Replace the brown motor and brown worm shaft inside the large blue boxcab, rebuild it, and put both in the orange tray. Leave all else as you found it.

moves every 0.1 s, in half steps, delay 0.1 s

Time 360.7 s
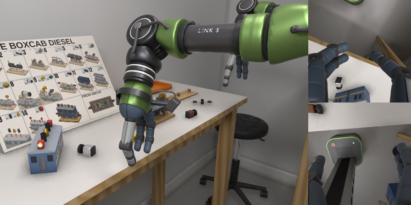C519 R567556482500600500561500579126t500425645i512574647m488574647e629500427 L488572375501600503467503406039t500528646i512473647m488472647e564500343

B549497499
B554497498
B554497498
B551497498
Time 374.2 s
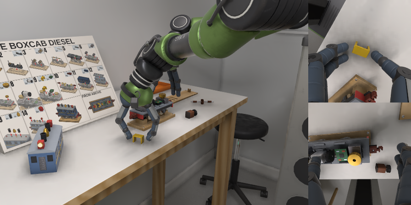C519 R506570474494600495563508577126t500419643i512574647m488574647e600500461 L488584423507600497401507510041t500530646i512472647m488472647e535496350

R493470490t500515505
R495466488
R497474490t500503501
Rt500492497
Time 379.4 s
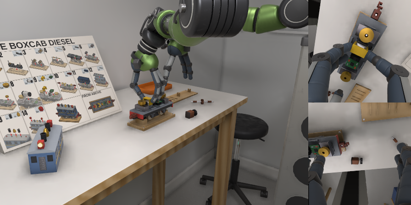C519 R518559488500600500563500577126t500425645i512574647m488574647e603499457 L493568459511599489407514534025t500518645i512480650m488472647e523500376

L502508498
hold
L502504498
hold
hold
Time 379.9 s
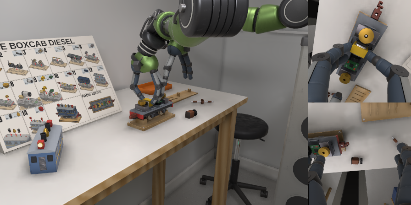C519 R518559488500600500563500577126t500425645i512574647m488574647e603499457 L493569459511599489407514534024t500517645i512480650m488472647e523500376

L502504498t500501500i500513496
L502506498i500505499
Li500499500m500499500
Lt500501500i500497500m500497500
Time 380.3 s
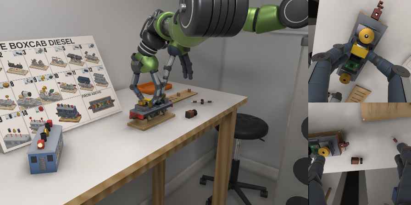C519 R518559488500600500563500577126t500425645i512574647m488574647e603499457 L493570459511599489407514534027t500520646i512480650m488472647e523500376

L500498500t500502500i500496500m500496500
R498500496 L500488498t500503500i500496500m500495500
R487502479 L498462494500498500500t500513500i500485498m500488500
R471506460 L489438485500496500500t500520500i500480497m500481500
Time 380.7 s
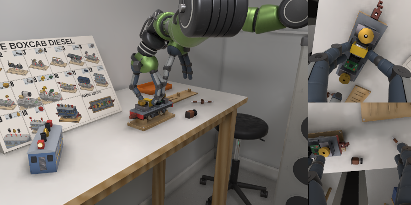C519 R518559488500600500564500577126t500425645i512574647m488574647e602499457 L493570459511599489407514534032t500521646i512476650m488469647e523500376

R454512435 L463436456502490502500t500522500i500480497m500480500
R441514422500498502500 L433454426504482504500i500487498m500488500
R443514422 L411478402504476504500i500494499m500497500
R453510433 L403494394504474504500i500499500m500504500
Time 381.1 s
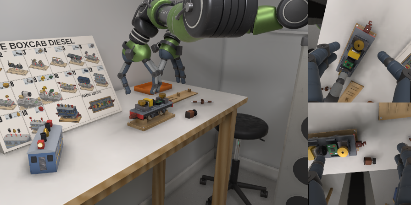C519 R509562477500600500563499578126t500425645i512574647m488574647e601500460 L485559451511599492405513527074t500544646i512456647m488449647e525500371

R471506458 L400502390502474506500m500506500
L401504392502472506500
L403504392503470508500
L403506392503470508500
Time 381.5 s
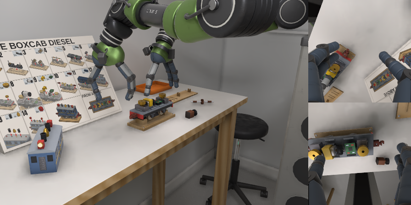C519 R504563470500600500563500578126t500425645i512574647m488574647e598500462 L466559432511599496401511511073t500545646i512455647m488454647e531499365

L401506392503472508500
L400506390503472508500
L398508391501472508500
L403512394501474508500
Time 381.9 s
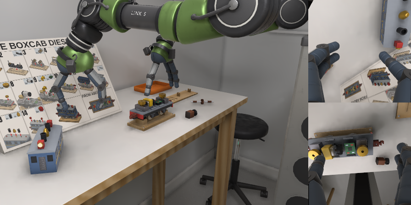C519 R504563471500600500563500578126t500425645i512574647m488574647e598500462 L448561413507600500400507493073t500545646i512455647m488455647e535499369

L416522409500480506500
L435532430500484506500
L461526458
hold
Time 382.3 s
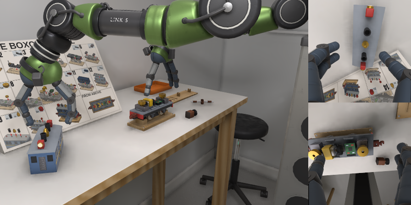C519 R504563471500600500563500578126t500425645i512574647m488574647e598500462 L434565399504600502402505481073t500545646i512456647m488455647e531500374

hold
hold
hold
L502500500
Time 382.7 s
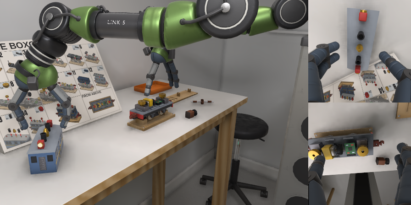C519 R504563471500600500563500578126t500425645i512574647m488574647e598500462 L432566397503600501402504480073t500545646i512456647m488455647e530500375

R502502500 L502504500t500499500i500502500m500502500
R504508506 L502528500t500495500i500504500m500503500
R507514510 L502554500t500499500i500501500m500502500
R509518507 L504568500t500493499i500505499m500505499
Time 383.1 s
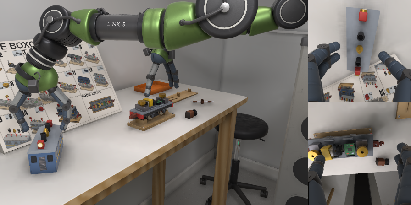C519 R504564471500600500563500578126t500425645i512574647m488574647e598500462 L432569398504600501402504480069t500543646i512458647m488456647e530500375

R506516504 L504562500498498500500t500501500i500499500m500501500
R504516502 L502546500
R504516502 L502530498m500498500
R506520504 L502516498t500502500i500499500
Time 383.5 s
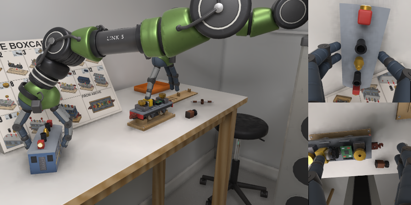C519 R505566472500600500563500578126t500425645i512574647m488574647e598500462 L433579398504600500402504480067t500542645i512458647m488458647e528500376

R508526503
R510530503
R510534503t500505503 L500500500
R510538503t500508504
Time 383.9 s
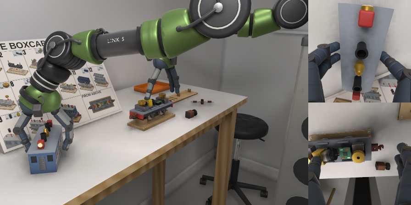C519 R505568473497600497563504578126t500419642i512574647m488574647e599500462 L433581397503600500402503480070t500544645i512457647m488457647e527500376

R510540501t500510505
R510538499t500513506
R508532497t500515507
R504518496t500518508
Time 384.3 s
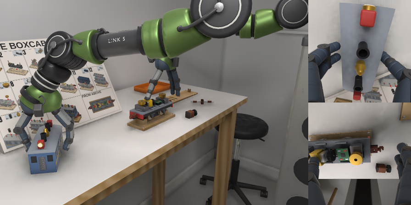C519 R506570473493600494563509577126t500416641i512574647m488574647e599500461 L433581397503600500402503480070t500544645i512457647m488457647e527500376

R499502492t500520509
R497488490t500521509
R495478490t500520508
R495472490t500517506
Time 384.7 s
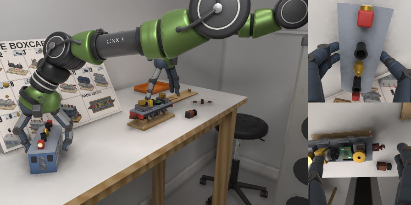C519 R505568472496600496563506578126t500425646i512574647m488574647e599500461 L433581397504600500402504479070t500544645i512457647m488457647e527500376

R495468490t500513504
R499476492t500506501
Rt500492497
R502496498t500487496
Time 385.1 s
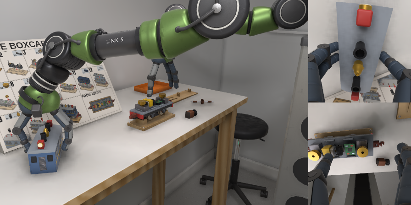C519 R504563471499600500563501578118t500439650i512574647m488574647e598500462 L432581397504600500402504480070t500544645i512457647m488457647e527500376

Rt500488496
Rt500493497
Lt500496500i500504500m500504500
Lt500495500i500505500m500505500
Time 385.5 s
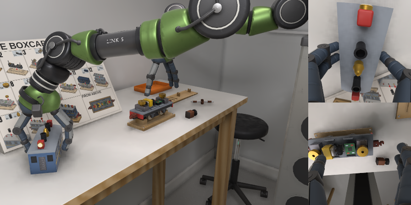C519 R504563471500600500563500578126t500426646i512574647m488574647e598500462 L433581397504600500402504480070t500544645i512457647m488457647e527500376

Lt500495500m500505500
Lt500495500i500505500m500505500
Lt500495500i500505500m500505500
Lt500495500i500505500m500505500
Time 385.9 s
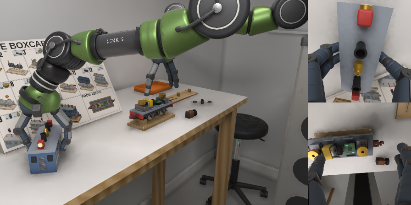C519 R504563471500600500563500578126t500425645i512574647m488574647e598500462 L433581397504600500402504480059t500538646i512463647m488462647e527500376

Lt500495500i500505500m500505500
Lt500499500i500501500m500505500
Lt500486497i500511498m500511498
Lt500471490i500523494m500522494
L502498500t500459482i500532489m500531490
L502486500500502500500t500461483
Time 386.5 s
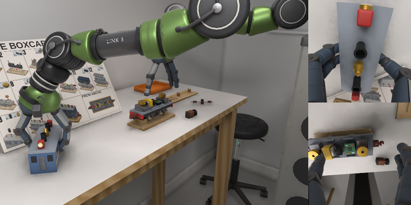C519 R504563471500600500563500578126t500425645i512574647m488574647e598500462 L433581397504600500402504480050t500533645i512466647m488466646e527500376

L506472502500504500500t500461483i500534489m500533489
L517454509500512500500t500462484
L533440520500522500500
L559436538500536500500
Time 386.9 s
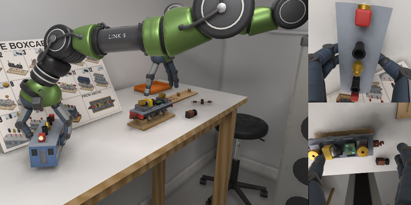C519 R504563471500600500563500578126t500425645i512574647m488574647e598500462 L433577398504600500402504482049t500532644i512466647m488466646e529500375

L584438555500548500500
L601444565502554500500
L603446569502554500500
L592454560502546500500
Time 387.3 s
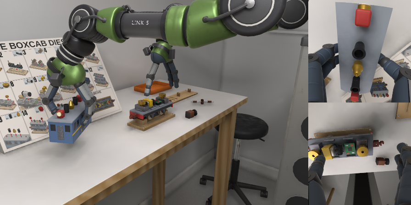C519 R504563471500600500563500578126t500425645i512574647m488574647e598500462 L448565408503600499401503513049t500532644i512466647m488466646e540498370

L573464549502534500500
L546478529500520498500
hold
L506498504
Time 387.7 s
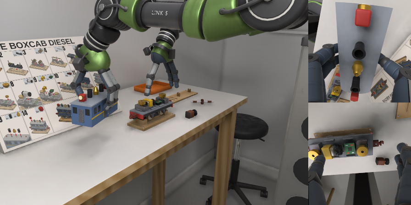C519 R504563471500600500563500578126t500425645i512574647m488574647e598500462 L460559415503600498405503531049t500532644i512466647m488466646e546496361

L502500502502500500500
hold
hold
R510492497504472500500t500504500i500495500m500496500
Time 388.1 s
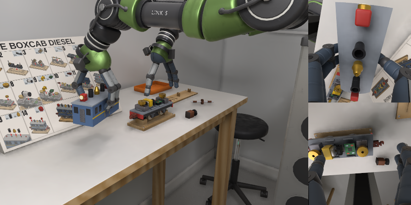C519 R504563471500600500563500578126t500425645i512574647m488574647e598500462 L460559416503600499405503532049t500532644i512466647m488466646e546496361

R516486499508442499500t500512500i500488500m500488500 L502498498
R524482498510412501500t500512500i500488500
R530484500512394505500t500511500i500489500m500490499
R534490500515384509500t500511500i500489500m500491499
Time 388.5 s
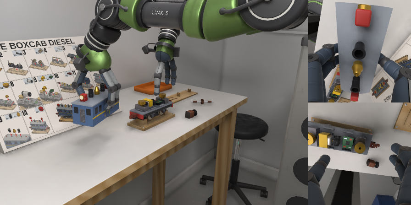C519 R507561471498600505530496595109t500436646i512563647m488563647e596500463 L461559416503600499405503532049t500532644i512466647m488466646e546496361

R538496499517382511500t500511500i500489500m500490500
R538502497519382515500t500511500i500489500m500489500
R536506498523384516500t500511500i500489500m500488500
R530510500525384518500t500511500i500489500m500489500
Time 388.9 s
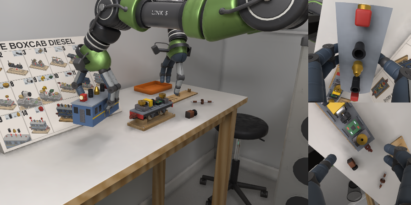C519 R512560471484598510460484590085t500449646i512550647m488551647e598500463 L460559416503600499405503532049t500532644i512466647m488466646e546496361

R528514500527384518500t500511500i500489500m500489500
R524514502527382512500t500511500i500489500m500488500
R524512500526382506500t500512500i500488500m500488500
R524510500524382498500t500511500i500488500m500488500
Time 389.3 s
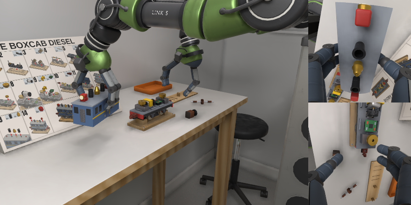C519 R517563471467594509414467538059t500462646i512538647m488538647e605499462 L461559416503600499405503532049t500532644i512466647m488466646e546496361

R524510500523382490500t500505499i500496499m500497499
R526508500523384482500t500515496i500488497m500488497
R526508500521384479500t500503499i500498499m500498499 L504498504
R524510502518384475500t500513497i500490498m500490498 L522494527500504500500
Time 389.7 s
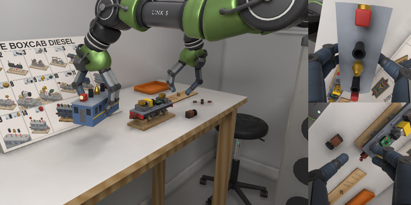C519 R521564471471596498410472466036t500474644i512527645m488528645e607499464 L461559416503600499405503532049t500532644i512466647m488466646e546496361

R522512503516382475500t500496502i500502502m500501502 L544488555500510500500
R520514503515382477500i500502501 L568482588500518500500
R518516501513382479500t500493502 L583478607500524500500
R518520501509380483500 L590478618500526498500
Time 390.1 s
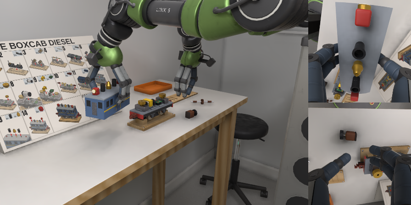C519 R525566472487599493446487417034t500475645i512526646m488526646e608499465 L467558424503600498407503537049t500532644i512466647m488466646e543496357

R516524501507380485500 L592478622500528498500
R518526501505380492500 L594476624500528498500
R518528501504382498500 L592482620500528498500
R518524501504394502500 L583508607500524498500
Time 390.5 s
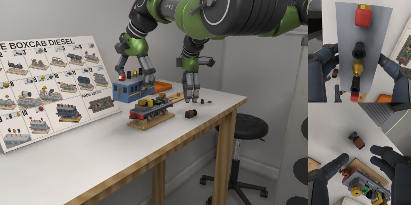C519 R528571472503600494525494403038t500472645i512527646m488527647e613497467 L485554448503600497416504554049t500532644i512466647m488466646e531498358

R516520499504412506500 L568540588500520498500
R512512499502444506500 L544558553500512498500
L520558525
R502500498500492502500 L504540504
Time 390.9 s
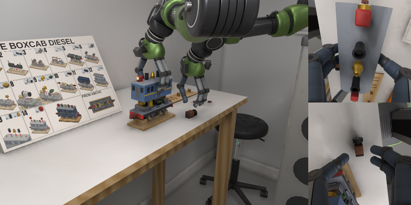C519 R530575472503600498567496426038t500472645i512528646m488527647e623495467 L496559461503600496422505563049t500532644i512466647m488466646e524500368

hold
hold
hold
hold
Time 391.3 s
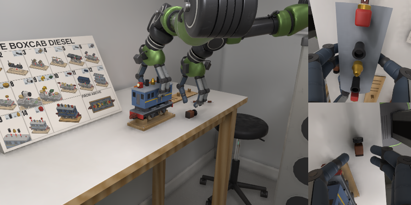C519 R530575472503600498569497428038t500472645i512528646m488527647e624494467 L496564462503600496422505563049t500532644i512466647m488466646e524500369

L502502500
L500504500
L500508500
L500508498
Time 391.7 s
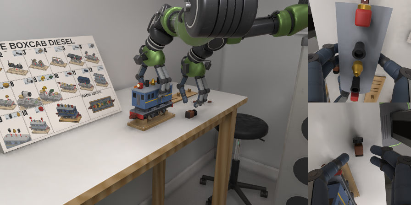C519 R530575472503600498569497428038t500472645i512528646m488527647e624494467 L496565462503600496422505563049t500532644i512466647m488466646e524500369

L502510498
L502508498
L502508500
L500506500
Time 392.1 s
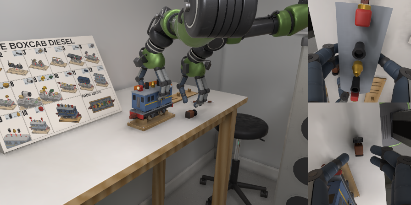C519 R530575472503600498569497428038t500472645i512528646m488527647e624494467 L496567462503600496422505563049t500532644i512466647m488466646e524500369

hold
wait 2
L502506498
L502514498
L502520498
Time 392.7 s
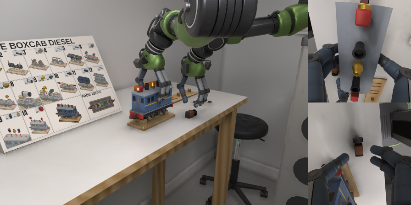C519 R530575472503600498569497428038t500472645i512528646m488527647e624494467 L496567462503600496422505563049t500532644i512466647m488466646e524500369

L502524498t500463485i500534488
L502526498t500462484i500533490m500533490
L502528498
hold
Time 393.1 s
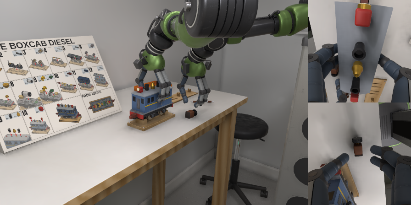C519 R531575472503600498569497428038t500472645i512528646m488527647e624494467 L496568462503600497422504563049t500532644i512466646m488466646e524500369

L502526498
R498500502 L502520498
L502514498
L502508498
L502504498
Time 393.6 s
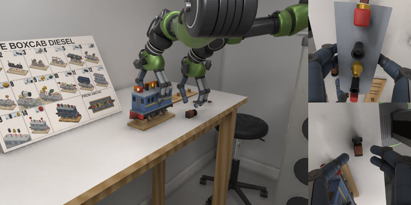C519 R531575472503600498569497428038t500472645i512528646m488527647e624494467 L496568462503600496422505563049t500531644i512465646m488465646e524500370

L502502498
hold
hold
R502520500m500499499
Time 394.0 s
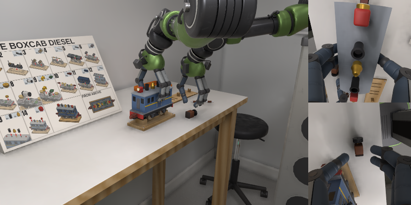C519 R530575472503600498569497428038t500472645i512528646m488527647e624494467 L496568462503600496422505563049t500531644i512465646m488465646e524500369

R502540500t500504499i500498500m500496499
R500548500498502500500t500501500m500499500
R500542500t500504499i500497499m500497499
R500532500t500499500i500499500m500501500
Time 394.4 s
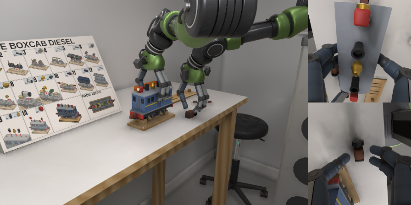C519 R530581472503600497569496428035t500474645i512526646m488525646e622495467 L496568462503600496422505563049t500531644i512465646m488465646e524500369

R502522500
Ri500501501
R500504498t500499501
hold
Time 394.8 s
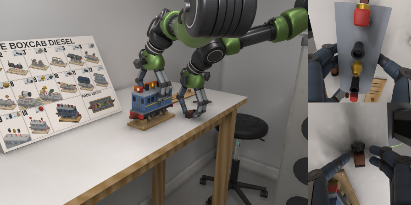C519 R531585472503600497569496427035t500473645i512526646m488525646e621495467 L496568462503600496422505563049t500531644i512465646m488465646e524500369

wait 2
Rt500505500i500495500m500497501 Lt500471490i500526494m500526494
Rt500506500m500496501 L502502498t500490498i500509499m500509499
Ri500495500m500495500 L502500498t500501500i500499500m500499500
Rt500506500i500495500m500494500 Lt500502500i500498500m500498500
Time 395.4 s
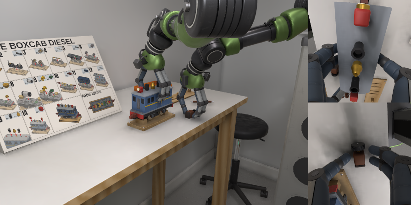C519 R530585472503600497569496427031t500476646i512523647m488524647e620495467 L496568462503600496422505563050t500532644i512465647m488465646e524500369

Rt500506500i500495500m500494500 L502498498t500502500i500497500m500497500
Rt500506500i500495500m500494500 L502490498t500503500i500496500m500496500
Rt500506500i500494500m500494500 L502464498t500514501i500488500m500488500
Rt500501500i500494500m500497500 L500430496t500517501i500490500m500490500
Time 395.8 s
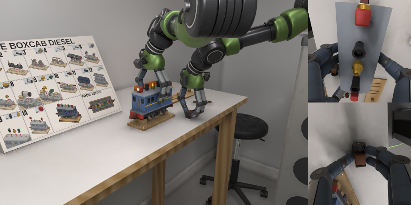C519 R530585472503600497569496427020t500482646i512519647m488519647e620495467 L496567462503600496422505563055t500535644i512463647m488463646e524500369

Rt500504499i500497499m500497499 L497396488500494500500t500512501
Rt500509496i500494497m500493497 L492382470500486500500t500504500
Rt500514494i500492496m500490496 L480402433500472500500
Rt500514494i500491496m500490496 L467436394500458500500
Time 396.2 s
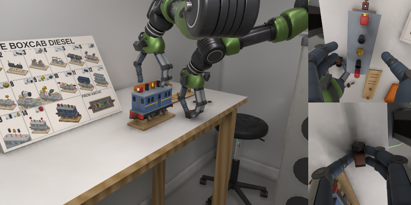C519 R530585472503600497569496427016t500483646i512516647m488516647e620495467 L496552460503600497420505560080t500550645i512453647m488453646e525500367

R502494498t500514494i500490496m500489496 L459464366500446500500
R502488498t500513495 L456478357500442502500
R502476498 L456484357500442502500
R500466500 L457486361500444502500
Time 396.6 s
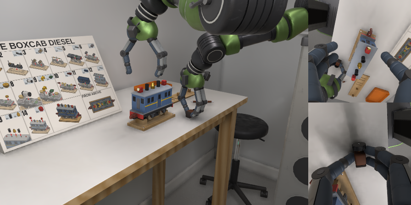C519 R530584472503600497569496427015t500485645i512517646m488516647e621495467 L490543443504600498408505539079t500549645i512453647m488453646e531497353

R500454500 L462488376500452502500
R502452500 L469490398498464502500
R502464500 L480494437498478502500
L490498471
